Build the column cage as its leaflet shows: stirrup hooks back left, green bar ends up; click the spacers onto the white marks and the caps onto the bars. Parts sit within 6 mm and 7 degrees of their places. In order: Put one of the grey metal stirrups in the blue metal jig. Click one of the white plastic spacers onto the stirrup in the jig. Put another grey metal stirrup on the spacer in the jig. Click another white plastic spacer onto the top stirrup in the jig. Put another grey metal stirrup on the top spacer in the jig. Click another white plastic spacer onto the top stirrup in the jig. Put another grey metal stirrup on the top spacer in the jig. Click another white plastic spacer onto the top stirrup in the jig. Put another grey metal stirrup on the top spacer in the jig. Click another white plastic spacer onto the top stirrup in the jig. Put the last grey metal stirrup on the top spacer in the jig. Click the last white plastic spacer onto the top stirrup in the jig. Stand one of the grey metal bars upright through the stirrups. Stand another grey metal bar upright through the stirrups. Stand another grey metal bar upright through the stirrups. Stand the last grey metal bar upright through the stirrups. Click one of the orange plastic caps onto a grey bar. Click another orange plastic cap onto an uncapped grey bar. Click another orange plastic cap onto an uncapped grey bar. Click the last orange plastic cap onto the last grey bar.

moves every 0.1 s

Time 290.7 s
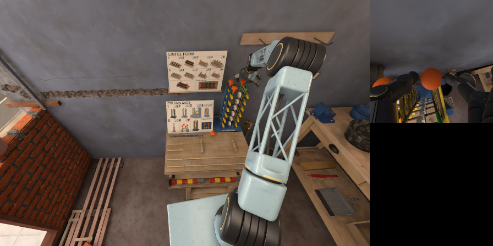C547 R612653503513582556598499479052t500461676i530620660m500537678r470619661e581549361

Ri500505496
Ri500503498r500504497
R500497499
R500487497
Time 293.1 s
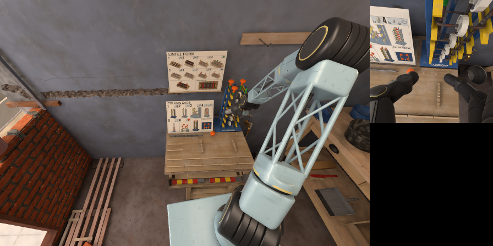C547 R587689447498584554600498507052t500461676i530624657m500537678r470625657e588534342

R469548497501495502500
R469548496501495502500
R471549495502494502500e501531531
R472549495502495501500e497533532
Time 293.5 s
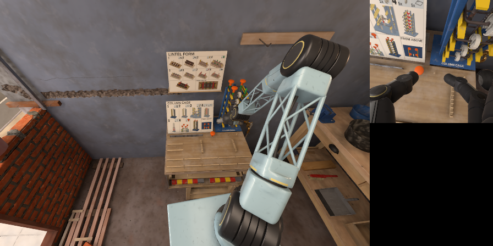C547 R575710445491583555599501515052t500461676i530624657m500537678r470625657e589546355

R470549496502495500500e495535532
R472550499501495500500e494539532
R477551502501496500500
R484553507501497500500
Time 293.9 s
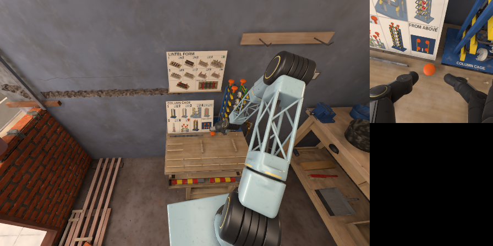C547 R564730445488582555598500521052t500461676i530624657m500537678r470625657e587562368

R489552509
R495545511
R498534510501500500500
R500519506
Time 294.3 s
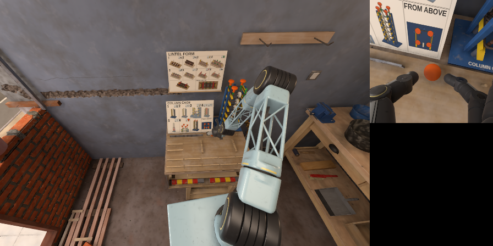C547 R562746449487582556597500522052t500461676i530624657m500537678r470625657e587580377

hold
hold
R500499500
R500501501
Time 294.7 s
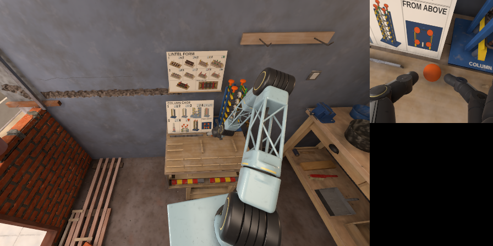C547 R562748450487582556597500522052t500461676i530624657m500537678r470625657e587581378

R500507504
R500512508
R500515510
R500513508
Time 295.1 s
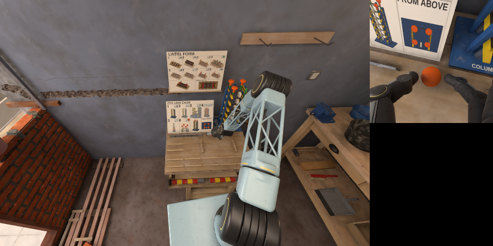C547 R562753453487582556597500522052t500461676i530624657m500537678r470625657e587586380

R500508504
hold
hold
Rt500502500m500499500
Rt500505500m500495500
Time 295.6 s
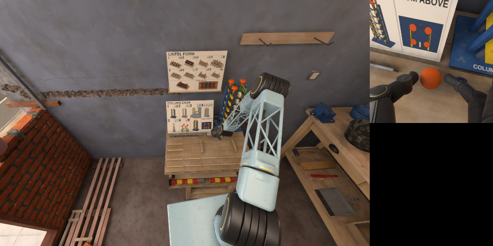C547 R562754453487582556597500522052t500461676i530624657m500537678r470625657e587588381

hold
Rt500505500m500495500
Rt500505500m500496500
Rt500505500m500496500
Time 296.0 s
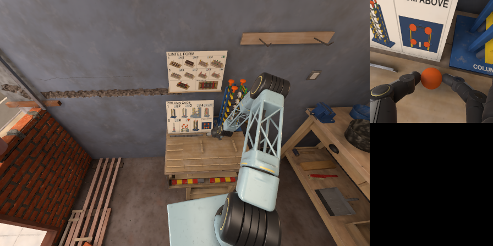C547 R562754453487582556597500522041t500467676i530624657m500531678r470625657e587588381

Rt500501500m500499500
Rt500512496i500498501m500481494r500498502
Rt500524491i500495504m500463484r500495505
Rt500533486i500493506m500451475r500491508
Ri500492506m500453476r500491507
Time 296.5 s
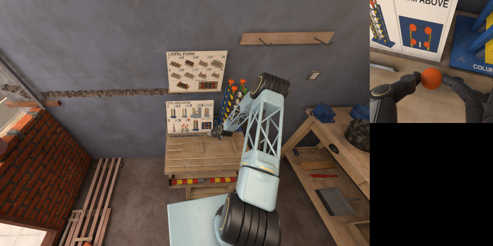C547 R562754453487582556597500522036t500469675i530620661m500529677r470620661e587588381

Rt500533487i500492506m500452476r500492506
Ri500492506r500492506
Ri500492505r500492505
Ri500492505r500492505
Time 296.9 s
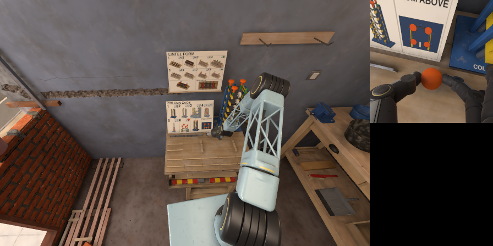C547 R562754453487582556597500522036t500470675i530612667m500529677r470611668e587588381

R500497500i500492505r500496503
R500484500i500492505r500494503
R502469500i500493504r500496502
R507458499500502500500i500496502r500501499e495461486
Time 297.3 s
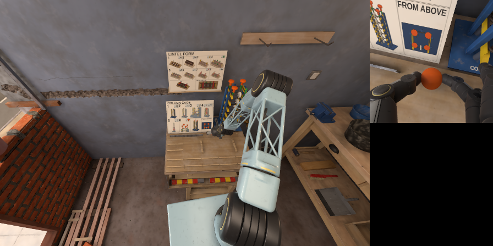C547 R562748453487582556597500522036t500470675i530601674m500529677r470600675e587583379

R515454499499504500500e496459483
R526457500499506500500t500532487i500498500e503461480
R538461499499509500500e509466478
R543464498499510500500i500497501
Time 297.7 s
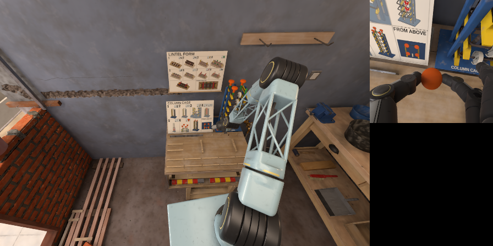C547 R573731453492582556599500513036t500470675i530597675m500529677r470602674e588567371

R542464499498510499500
R541464499498510499500
R542464499498510499500
R544464498499510499500
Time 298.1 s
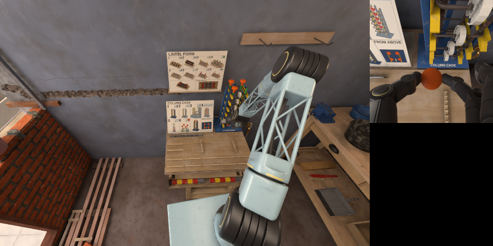C547 R591716452501584555600500499036t500470675i530596676m500529677r470602674e590555362

R542463499499510499500
R538460499499509500500
R534457500500508500500
R530453500500507499500
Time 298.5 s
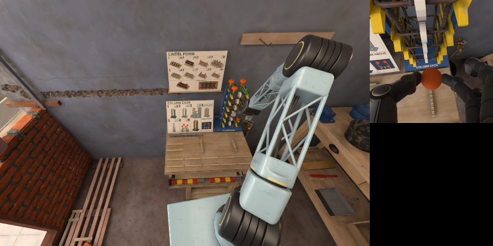C547 R607700452508584554599499486036t500470675i530595676m500529677r470602674e590544353

R524450501500506499500
R516447502501504499500
R512446501501503500500
R506444501501501500500
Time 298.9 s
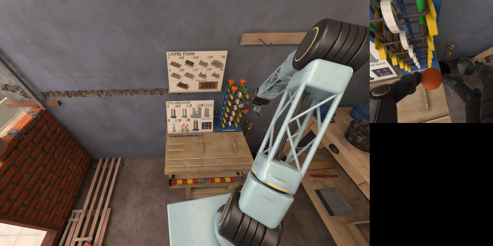C547 R614681452512583554598499480036t500470675i530595676m500529677r470602674e587533342

R502444503501500500500
R499444504502500500500
R498445507e489481475
R495449515501500500500e488486484
